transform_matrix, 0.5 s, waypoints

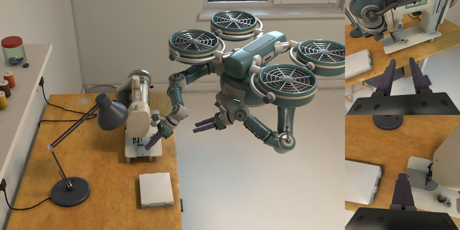R 535 -168 110, 53 -37 -77, -57 -82 0, 0. L 334 -48 171, 40 -76 -52, -89 -46 0, 34. Camera 1572 931 1396, -60 -54 -59, -68 74 0
right matrix: 0.626 -0.573 0.529 0.535 -0.441 -0.819 -0.366 -0.168 0.643 -0.004 -0.765 0.110; gripper: 0.000
left matrix: 0.239 -0.887 0.395 0.334 -0.460 -0.462 -0.759 -0.048 0.855 -0.001 -0.518 0.171; gripper: 0.034

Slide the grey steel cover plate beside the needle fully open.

right matrix: 0.626 -0.573 0.529 0.534 -0.441 -0.819 -0.366 -0.168 0.643 -0.004 -0.766 0.102
left matrix: 0.239 -0.887 0.395 0.334 -0.460 -0.462 -0.758 -0.049 0.855 -0.001 -0.518 0.163
